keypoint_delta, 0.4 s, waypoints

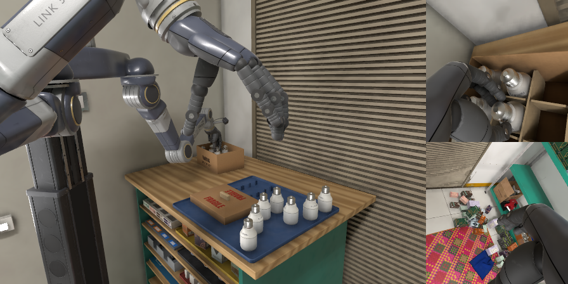R 21 75 362, 0 100 0, 98 0 -21, 96, tips 15 -12 123, 21 106 124, 4 106 125, -13 107 122, -28 104 102. L 3 418 1477, 2 100 0, -34 0 -94, 28, tips 14 -25 124, 23 -69 126, 7 -69 125, -10 -40 66, -22 -40 58. Base. Camera 510, -1 25 97, 100 4 0

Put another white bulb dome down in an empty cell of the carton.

R500500500500500500500500500 L509442478497500491502500509t501505501i500496500m500495500r500500500l500500501 B500500500
